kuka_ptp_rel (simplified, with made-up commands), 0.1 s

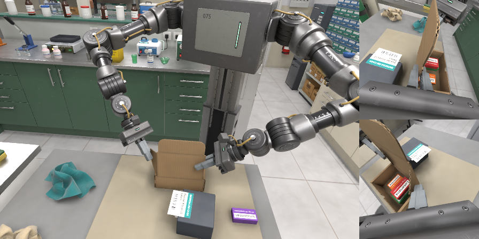R joints 74 30 -104 88 -25 2 69, 581 -58 145, 20 68 -71, 96 -28 0, 0. L joints 67 45 -106 103 -8 -4 65, 528 115 147, 33 -75 -57, -92 -40 0, 6. Torso joints 917. Camera 1036 288 682, -75 -38 -55, -47 88 4

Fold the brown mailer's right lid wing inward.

R: PTP_REL {A1 -0.28, A2 -0.06, A3 0.14, A4 1.25, A5 0.00, A6 -1.33, A7 0.37}
R: GRIP(0.1)
L: GRIP(3.9)
